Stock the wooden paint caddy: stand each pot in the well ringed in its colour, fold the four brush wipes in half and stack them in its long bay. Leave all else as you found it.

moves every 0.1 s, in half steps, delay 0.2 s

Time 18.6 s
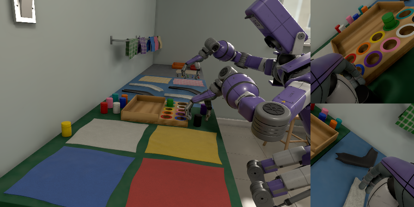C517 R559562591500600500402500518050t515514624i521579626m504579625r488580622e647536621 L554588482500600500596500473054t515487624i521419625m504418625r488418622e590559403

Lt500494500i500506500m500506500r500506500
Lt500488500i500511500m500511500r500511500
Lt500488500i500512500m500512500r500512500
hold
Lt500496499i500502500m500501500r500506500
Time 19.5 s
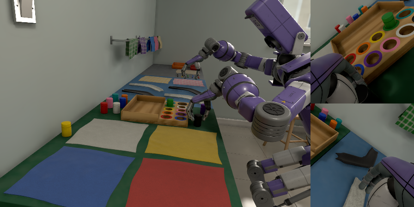C517 R559562591500600500402500518050t515514624i521579626m504579625r488580622e647536621 L554588482500600500596500473029t515474624i521430625m504431625r488433622e590559403

hold
hold
Lt501489498r500501500
hold
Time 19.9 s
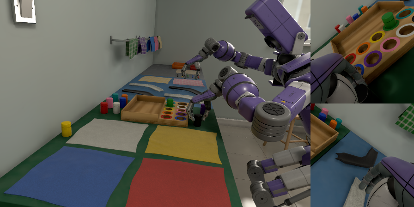C517 R559562591500600500402500518050t515514624i521579626m504579625r488580622e647536621 L554588482500600500596500473028t515474624i522431625m504432624r488435622e590559403

L500488500
L500468500
L500450504t502493498i499507499m500502500
L499438508e476474517
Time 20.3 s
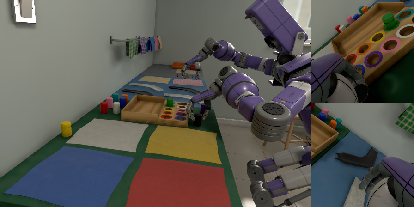C517 R559562591500600500402500518050t515514624i521579626m504579625r488580622e647536621 L554587482500600500596500473028t515474624i522431625m504432624r488436622e590559403

L495440522500502500500
L491456543500504500500t501490498i499508498
L488476567500508500500t501489498i499509498
L486490583500508500500t501487497m500503499
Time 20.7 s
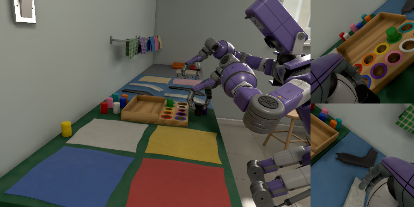C517 R559562591500600500402500518050t515514624i521579626m504579625r488580622e647536621 L554575485500600500596500472028t516474624i521431625m504432625r488436622e585555406

L486498587500508500500
L486498589500508500500t501492498i500507498m500501499
L485500591500510500500m500501500
L485500593500510500500e474494582
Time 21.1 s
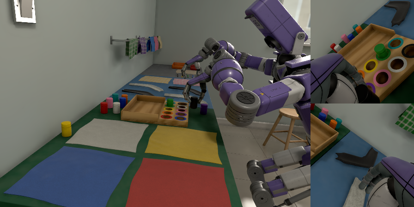C517 R559562591500600500402500518050t515514624i521579626m504579625r488580622e647536621 L551573501500600500594500466027t515474624i521431625m504432625r488436622e576556422

L485500591500508502500t501490498i499508498m500502500e479490578
L485498591502508502500t501489498i499509498e483490577
R500500500 L486500587502508500500t501488497m501503499
L486498583502508500500i500510498
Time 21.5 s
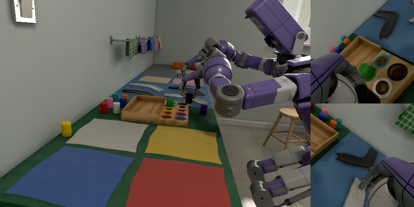C517 R559562591500600500402500518050t515514624i521579626m504579625r488580622e647536621 L548573520500600499592500461028t515474624i521431625m504432625r488436622e570555439

L487500575502508502500
L490504565500508502500m500503499
L493514547
L495524526
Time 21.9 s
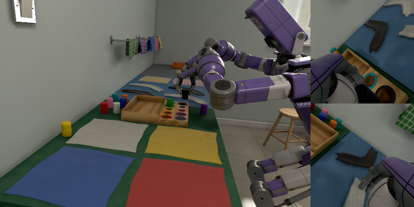C517 R559562591500600500402500518050t515514624i521579626m504579625r488580622e647536621 L545573537500600500589500455027t515474624i521431625m504432625r488436622e568554454

L499532510502500500500t501492498i499507498m500501499
R500500500 L500530502
L500522500
hold
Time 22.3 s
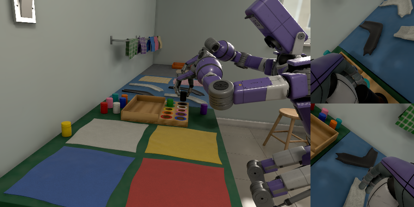C517 R559562591500600500402500518050t515514624i521579626m504579625r488580622e647536621 L544578542500600500589500454028t515474624i521431625m504432625r488436622e569555460

hold
L500500500
hold
L500502500
L500504500
L500508500
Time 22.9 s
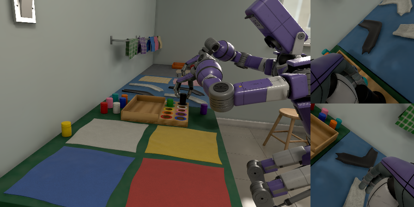C517 R559562591500600500402500518050t515514624i521579626m504579625r488580622e647536621 L544580542500600500589500454028t515474624i521431625m504432624r488436622e569557459

L500508500
L500508500
L500508500
L500510500
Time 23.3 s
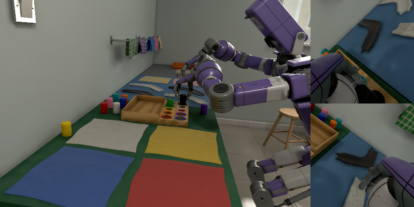C517 R559562591500600500402500518050t515514624i521579626m504579625r488580622e647536621 L544582542500600500589500454028t515474624i521431625m504432624r488436622e569558459

L500510500
L500510500
L500510500
L500512500
